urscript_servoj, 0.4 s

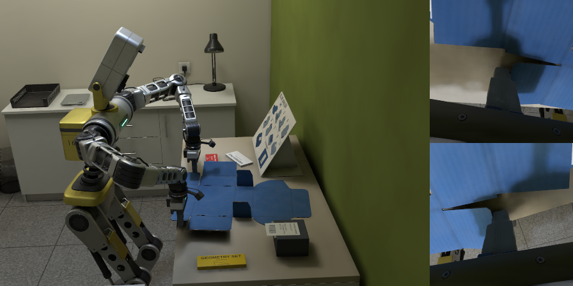R joints 96 50 -122 120 -101 63 -108, 353 -195 24, 0 2 -100, 1 -100 -2, 0. L joints 97 54 -123 122 -102 63 -109, 347 212 25, 0 -2 -100, 1 -100 2, 0. Torso joints 398. Base. Camera 682 -1720 1059, -11 90 -41, 99 11 -3
servoj([1.6696, 0.8704, -2.1313, 2.1026, -1.7695, 1.1041, -1.8916]) # right
rq_move(255) # right
servoj([1.6853, 0.9374, -2.1550, 2.1302, -1.7820, 1.0994, -1.9066]) # left
rq_move(255) # left
set_torso([0.398])
set_base([0.000, 0.000, 0.0000])

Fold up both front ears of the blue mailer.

servoj([1.6582, 0.9550, -2.0397, 2.1301, -1.6264, 0.9720, -2.0080]) # right
servoj([1.6731, 1.0290, -2.0664, 2.1489, -1.6246, 0.9560, -2.0464]) # left
